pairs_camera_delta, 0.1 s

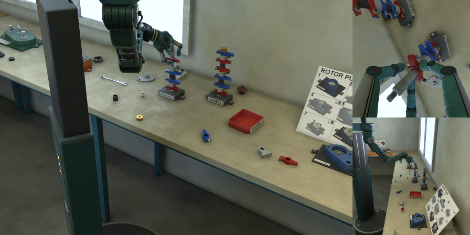R -15 -294 2013, 42 49 77, -90 31 30, 37, tips 0 -25 150, 25 15 151, -22 13 150. Base. Camera 1037, 2 -85 -53

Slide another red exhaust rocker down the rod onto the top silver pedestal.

position x=+0 y=+17 z=+13 rotation rx=+0.1 ry=+0.0 rz=+0.1 grip=-2 thumb thumb_x=+0 thumb_y=+1 thumb_z=+0 index index_x=-3 index_y=-2 index_z=-1 middle middle_x=+0 middle_y=+0 middle_z=+0 | base forward=+0 left=+0 turn_left=+0.0
